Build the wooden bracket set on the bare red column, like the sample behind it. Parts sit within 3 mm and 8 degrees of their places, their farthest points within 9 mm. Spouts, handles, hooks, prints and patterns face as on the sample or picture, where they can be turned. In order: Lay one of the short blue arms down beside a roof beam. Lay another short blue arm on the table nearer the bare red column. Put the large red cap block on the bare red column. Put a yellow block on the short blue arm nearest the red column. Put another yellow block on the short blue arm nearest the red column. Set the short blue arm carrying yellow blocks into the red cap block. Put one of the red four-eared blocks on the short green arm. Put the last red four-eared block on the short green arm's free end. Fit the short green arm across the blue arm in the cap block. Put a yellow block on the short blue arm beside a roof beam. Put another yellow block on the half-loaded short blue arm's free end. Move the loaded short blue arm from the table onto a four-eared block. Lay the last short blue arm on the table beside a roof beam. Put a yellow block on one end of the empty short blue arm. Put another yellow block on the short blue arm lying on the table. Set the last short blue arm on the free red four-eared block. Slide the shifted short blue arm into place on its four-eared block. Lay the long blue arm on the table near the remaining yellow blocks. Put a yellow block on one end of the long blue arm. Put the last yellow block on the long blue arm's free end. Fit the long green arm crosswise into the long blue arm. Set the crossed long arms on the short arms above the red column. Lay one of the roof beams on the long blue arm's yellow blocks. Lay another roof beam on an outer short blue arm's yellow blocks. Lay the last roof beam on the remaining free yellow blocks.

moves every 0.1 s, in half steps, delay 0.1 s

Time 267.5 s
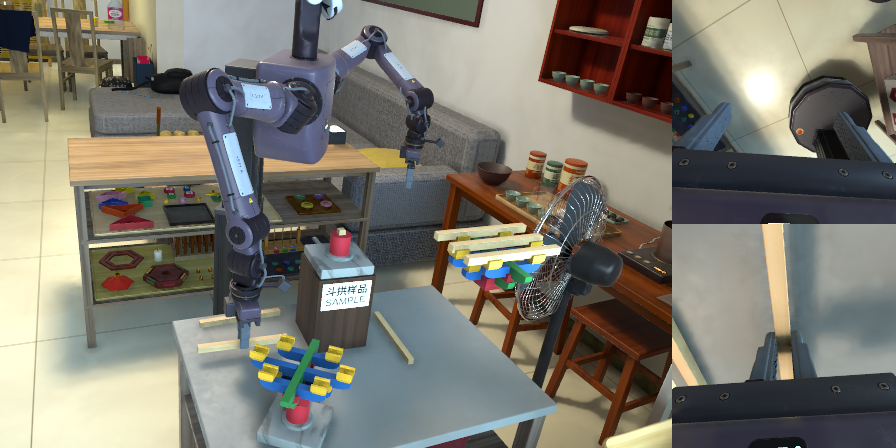C525 R470708532500600500534500406014e444571551 L586674737500600500485500401110e542564782

R503430497500508500500
R511418489500514500500 L499500501
R523408480500520500500e481464535
R537412469500522500500e490480521
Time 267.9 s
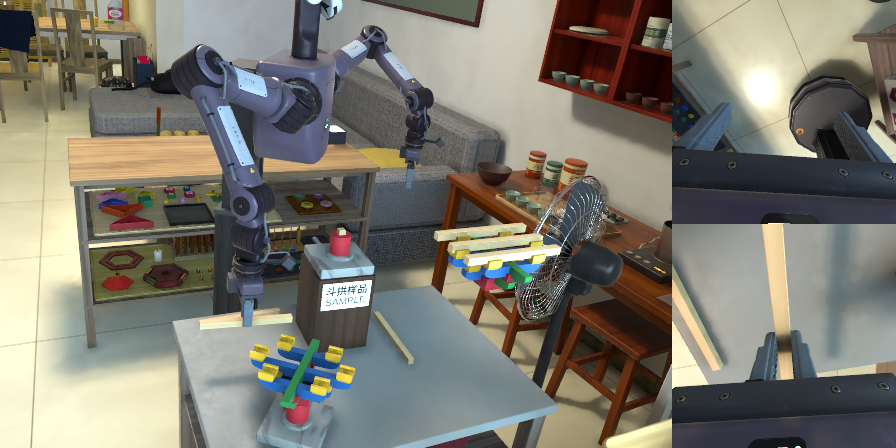C525 R472690530500600500526500403014e438562559 L586674738500600500485500401110e542564782

R550422457500522500500
R557432444500524500500
R563440438501524499500
R559446431500522500500
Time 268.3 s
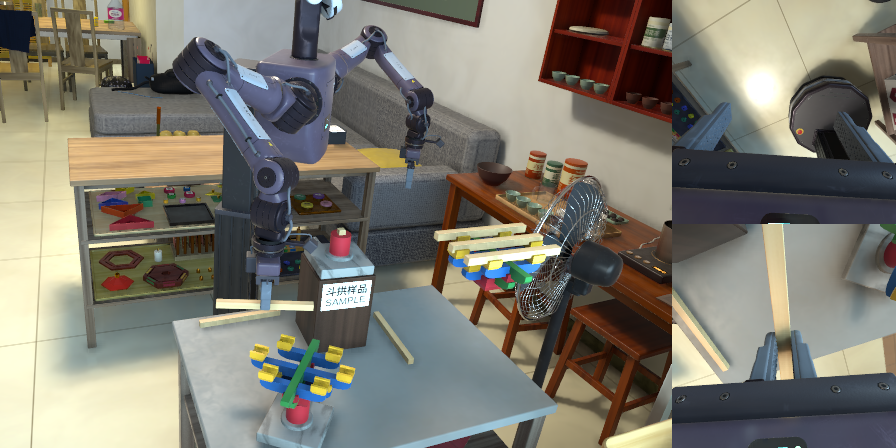C525 R484674519500600500508500400014e439559561 L586674738500600500485500401110e542564782

R552452424500522500500
R546464416500522500500e549526455
R541480407500522500500e556538451
R535494401497522500500
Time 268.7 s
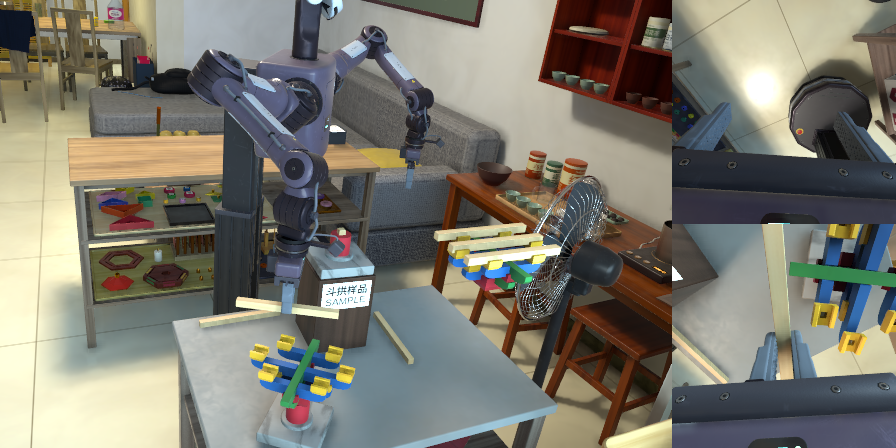C525 R495664501500600500491500400014e448562552 L586674738500600500485500401110e542564782

R531506403497520500500
R526514415499516501500
R521520432499514501500
R510524456
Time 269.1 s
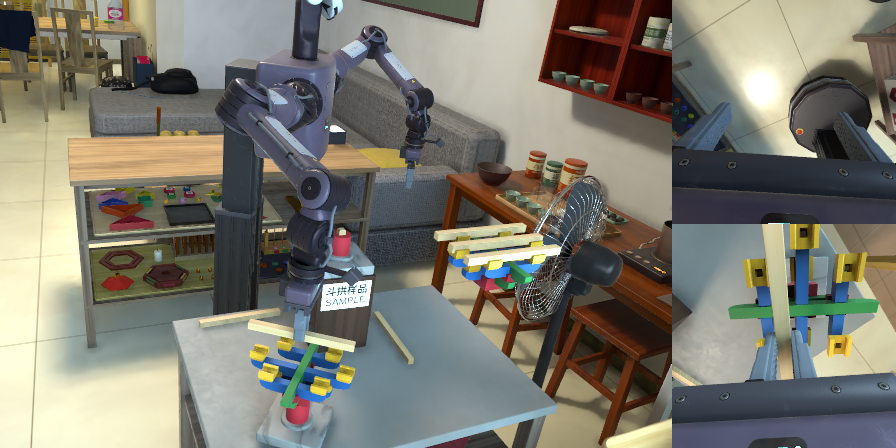C525 R503667481500600501476501403014e463573542 L586674737500600500485500401110e542564782

R502522479499502499500
R499510493
hold
hold
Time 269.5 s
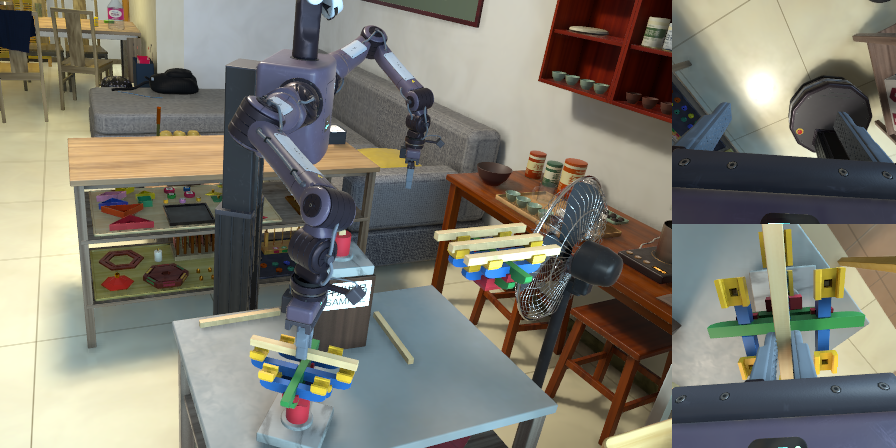C525 R504671476500600500474500403014e470580539 L586674737500600500485500401110e542565782

R497498503
hold
R499504501499498499500
R499508501
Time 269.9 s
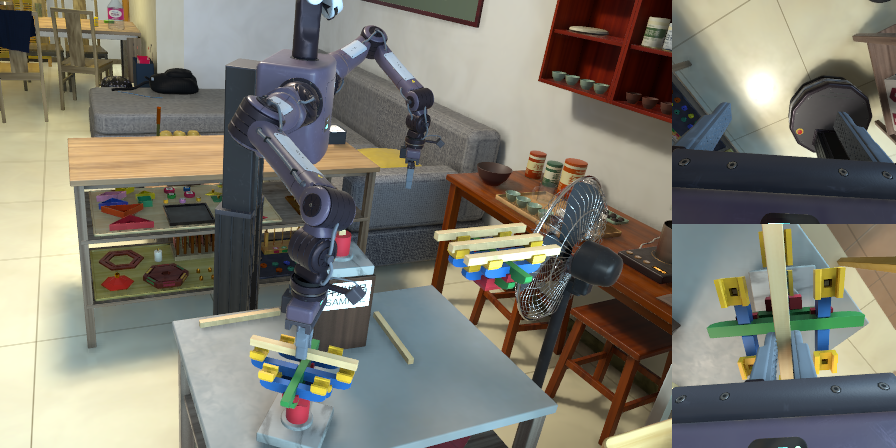C525 R504671476500600500474500403014e470580539 L586674737500600500485500401110e542565782

R497512503500500497500
R497516503
R499512501499500499500
R499508501
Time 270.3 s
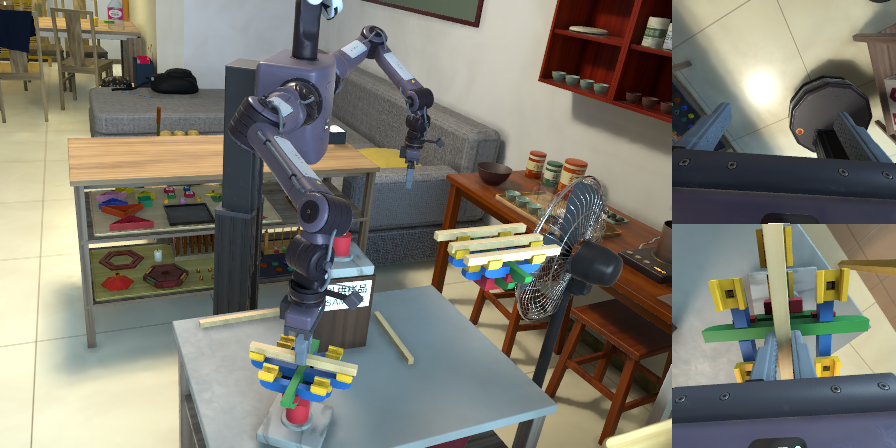C525 R504674476502600500475500403014e470581539 L586674737500600500485500401110e542565782

hold
hold
R500500503500500500511
hold
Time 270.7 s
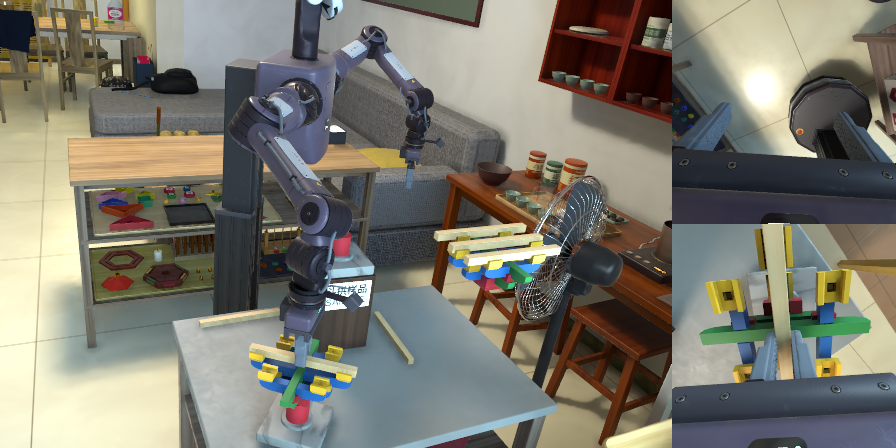C525 R504675476501600500475500403014e470581539 L586674737500600500485500401110e542564782

hold
R497500503
hold
hold
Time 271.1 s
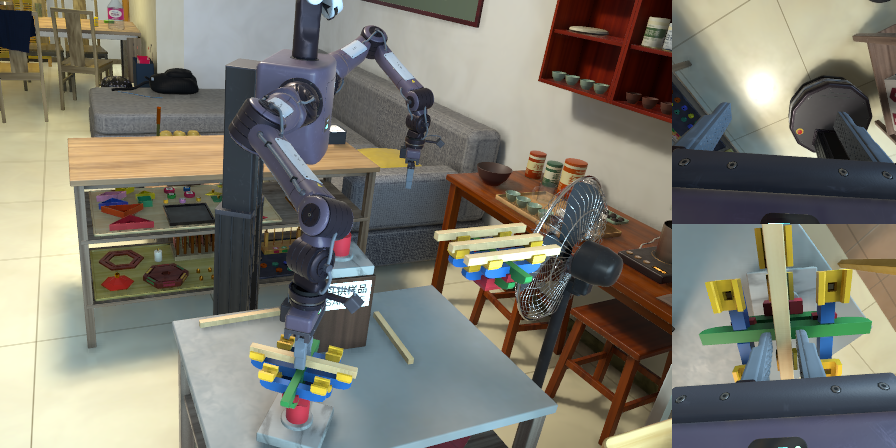C525 R504675476501600500475500403025e471581539 L586674737500600500485500401110e542564782

hold
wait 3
R499496504
hold
hold
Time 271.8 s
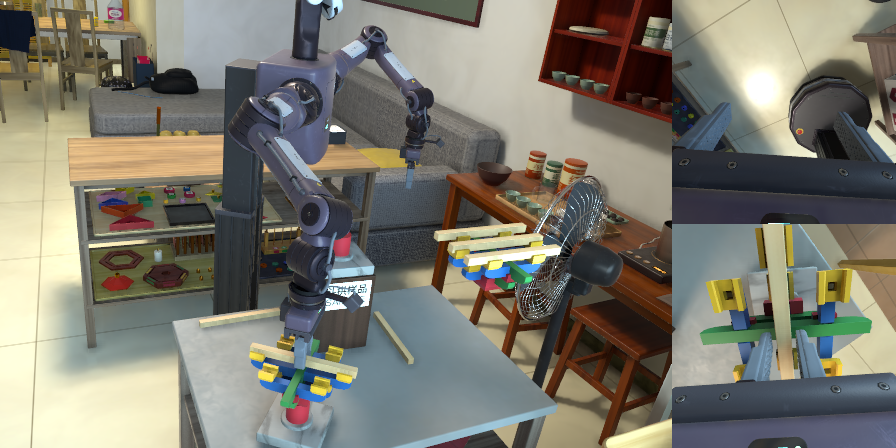C525 R504675476501600500475500403025e470581539 L586674737500600500485500401110e542565782

R497498503
hold
R497492503
R497464503
R499440507499500499506
R495446527
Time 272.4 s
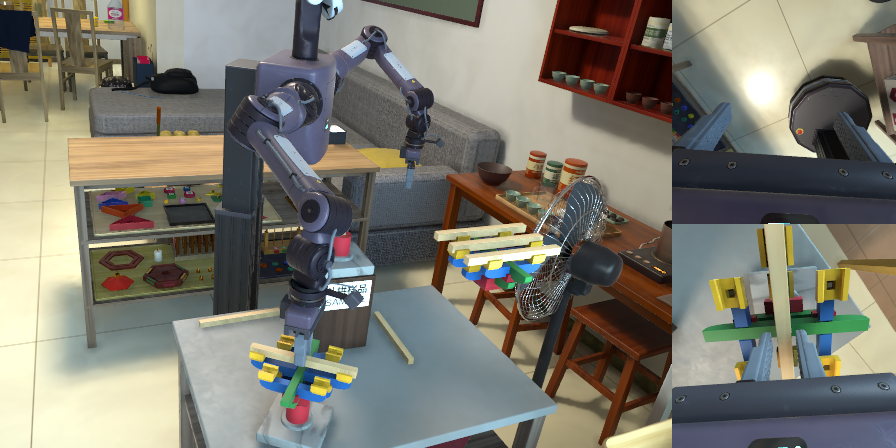C525 R504672476501600500475500403025e470580539 L586674737500600500485500401110e542565782

R490466552
R485486576
R483500595
R480508600
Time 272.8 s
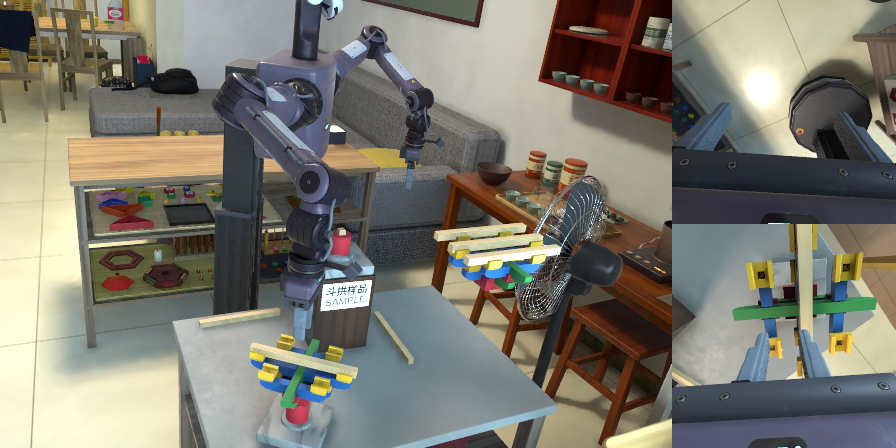C525 R502664486502600499475499403031e460569544 L586674737500600500485500401110e542565782

R478514600e444480535
R475522597
R469528592503498500500
R461536586501488501500
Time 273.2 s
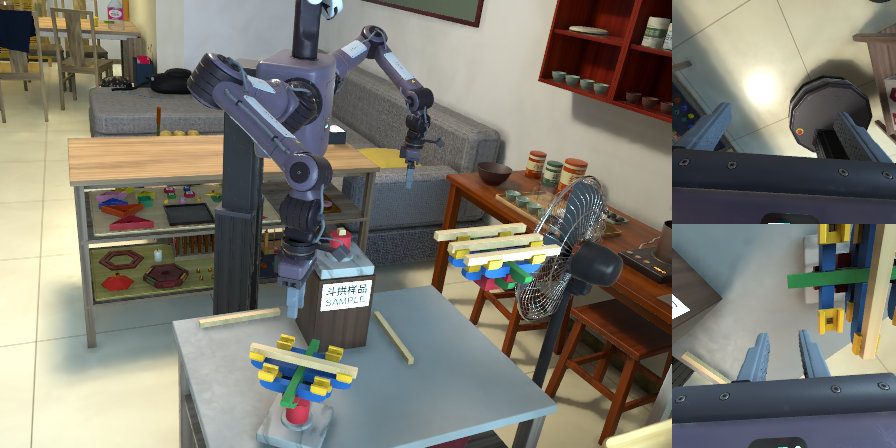C525 R497668507502600499475499403031e446564552 L586674737500600500485500401110e542564782

R454542582500478500500
R451540579500472500500e471484531
R450536580500470500500e476488529
R451532581500468500500e477486531
